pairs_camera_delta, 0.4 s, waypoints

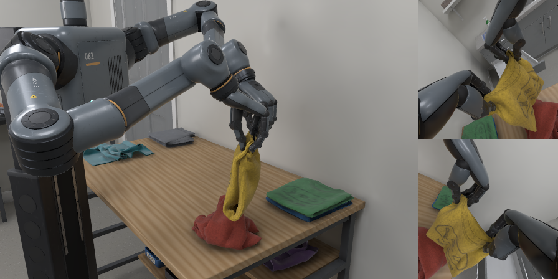R 92 10 838, 1 96 27, 98 -6 17, 1, tips 13 35 123, 24 51 125, 6 54 127, -13 48 121. L 128 -23 957, 2 96 29, -70 -19 69, 2, tips 19 -36 123, 24 -57 125, 6 -51 126, -13 -48 121. Base. Camera 1335, -2 -96 -29

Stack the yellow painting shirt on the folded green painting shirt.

R: position x=+3 y=+1 z=+0 rotation rx=+0.1 ry=-0.2 rz=+0.1 grip=-1 thumb thumb_x=+11 thumb_y=+43 thumb_z=-23 index index_x=-2 index_y=-27 index_z=-14 middle middle_x=+0 middle_y=-18 middle_z=-10 | L: position x=+3 y=+2 z=+1 rotation rx=+0.0 ry=+0.0 rz=+0.1 grip=-2 thumb thumb_x=+4 thumb_y=-40 thumb_z=-22 index index_x=-2 index_y=+25 index_z=-12 middle middle_x=+0 middle_y=+16 middle_z=-9 | base forward=+23 left=+3 turn_left=+13.6
